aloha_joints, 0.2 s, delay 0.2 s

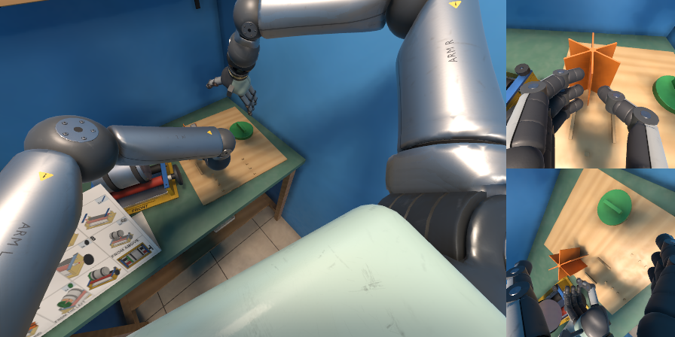R joints 120 39 -119 97 -60 -5 -78, 693 -236 1132, 53 0 -85, -60 -71 -37, 126, tips 0 -86 139, 23 84 141, 0 84 141, -23 84 141. L joints 93 -16 -126 72 -67 -48 -76, 688 -69 979, 87 13 -47, 15 -99 0, 18, tips 0 18 145, 23 -17 147, 0 -17 147, -23 -16 147. Torso joints 802. Base. Head -27 54. Camera 122 -35 1519, 53 -27 -81, -45 -89 0
[1.619, -0.274, -2.202, 1.254, -1.175, -0.833, -1.331, 0.14, 0.000, 0.018, 0.145, 0.023, -0.017, 0.147, 0.000, -0.017, 0.147, -0.023, -0.016, 0.147, 2.090, 0.676, -2.083, 1.690, -1.041, -0.090, -1.358, 1.00, 0.000, -0.086, 0.139, 0.023, 0.084, 0.141, 0.000, 0.084, 0.141, -0.023, 0.084, 0.141, 0.802, 0.000, 0.000, 0.000, -0.467, 0.937]

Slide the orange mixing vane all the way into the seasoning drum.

[1.578, -0.262, -2.205, 1.171, -1.082, -0.840, -1.448, 0.14, 0.000, 0.018, 0.145, 0.023, -0.017, 0.147, 0.000, -0.017, 0.147, -0.023, -0.017, 0.147, 2.090, 0.675, -2.083, 1.688, -1.041, -0.089, -1.358, 1.00, 0.000, -0.086, 0.139, 0.023, 0.084, 0.140, 0.000, 0.084, 0.141, -0.023, 0.085, 0.141, 0.801, 0.000, 0.000, 0.000, -0.467, 0.937]
